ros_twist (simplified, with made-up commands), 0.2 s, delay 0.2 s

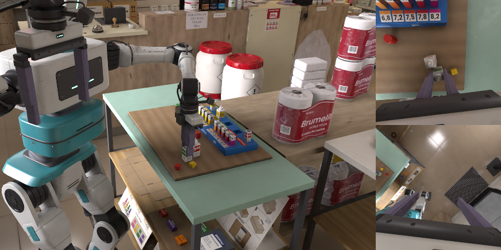R 410 -332 457, 0 0 -100, 0 -100 0, 128. L 411 245 55, 0 0 -100, 86 -51 0, 29. Base. Camera 986 -836 788, -42 79 -45, 87 49 3

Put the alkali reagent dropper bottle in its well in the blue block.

right_twist: {linear: {x: 0.000, y: 0.000, z: 0.000}, angular: {x: 0.00, y: 0.00, z: 0.00}}
right_gripper: {position: 0.128}
left_twist: {linear: {x: 0.003, y: -0.003, z: 0.153}, angular: {x: 0.00, y: 0.00, z: 0.00}}
left_gripper: {position: 0.020}
cmd_vel: {linear: {x: 0.000, y: 0.000}, angular: {z: 0.00}}
